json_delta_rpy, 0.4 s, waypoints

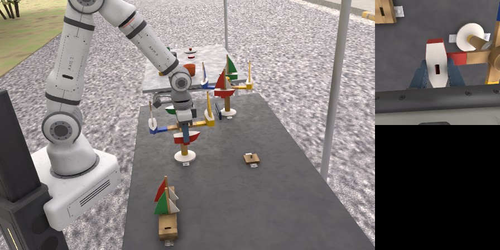R 355 -262 164, 4 4 -100, 75 66 6, 31. Base. Camera -477 -873 737, 72 52 -46, 55 -83 -9

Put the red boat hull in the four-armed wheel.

{"arm": {"position": {"x": 1.1, "y": -0.2, "z": 4.8}, "rotation": {"roll": -2.2, "pitch": 2.7, "yaw": 0.3}, "grip": 0.46}}
